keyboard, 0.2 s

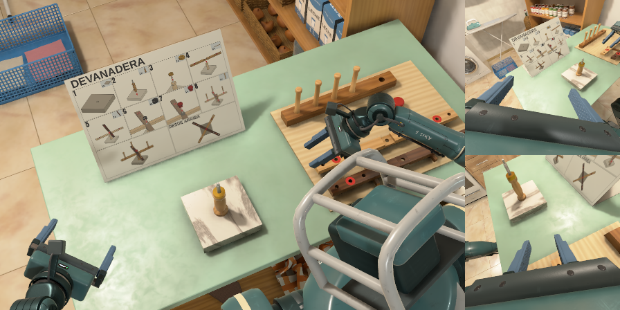R 157 1163 783, -70 71 -10, -15 0 99, 47. L -322 956 460, 10 48 87, 88 36 -31, 110. Base. Camera 1291, -3 83 56, 100 4 0

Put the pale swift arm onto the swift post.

R> d40 f10 w19 q2 z2
